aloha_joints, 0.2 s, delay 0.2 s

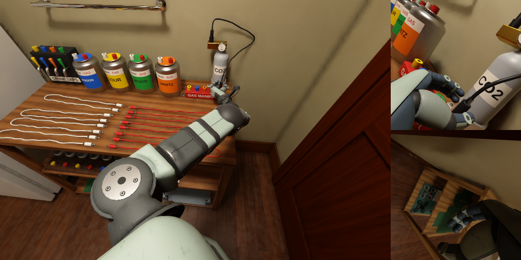R joints 162 22 -36 117 58 -40 -3, 166 -504 165, -65 39 -66, -12 -90 -41, 26, tips 13 20 104, 20 58 105, 5 59 105, -8 34 56. L joints 89 6 -13 47 58 11 136, 652 543 91, 87 49 -7, 50 -87 2, 26, tips 13 -20 105, 20 -59 105, 6 -58 105, -8 -34 55. Torso joints 592. Base. Head 52 50. Camera 102 60 581, 40 50 -77, 78 -62 0
[1.552, 0.110, -0.229, 0.824, 1.010, 0.189, 2.373, 0.32, 0.013, -0.020, 0.105, 0.020, -0.059, 0.105, 0.006, -0.058, 0.105, -0.008, -0.034, 0.055, 2.827, 0.391, -0.634, 2.037, 1.006, -0.698, -0.058, 0.32, 0.013, 0.020, 0.104, 0.020, 0.058, 0.105, 0.005, 0.059, 0.105, -0.008, 0.034, 0.056, 0.592, 0.000, 0.000, 0.000, 0.900, 0.873]

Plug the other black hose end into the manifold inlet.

[1.622, 0.108, -0.227, 0.886, 1.005, 0.200, 2.360, 0.26, 0.013, -0.023, 0.105, 0.020, -0.056, 0.105, 0.006, -0.057, 0.105, -0.008, -0.034, 0.055, 2.827, 0.391, -0.634, 2.037, 1.006, -0.698, -0.058, 0.32, 0.013, 0.020, 0.104, 0.020, 0.058, 0.105, 0.005, 0.059, 0.106, -0.008, 0.034, 0.055, 0.592, 0.000, 0.000, 0.000, 0.900, 0.873]
